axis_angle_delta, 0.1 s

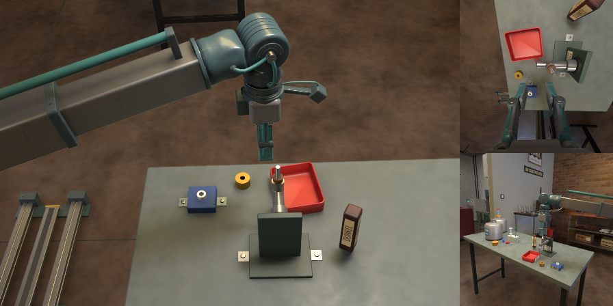R 643 605 199, 0 0 -100, 53 -85 0, 34. Base. Camera 973 -19 919, -38 58 -72, 87 49 -7

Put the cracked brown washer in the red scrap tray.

position: 3.3 -1.8 0.1; rotation: -0.87 -0.47 -0.12 0.1
base: 0.0 0.0 0.0
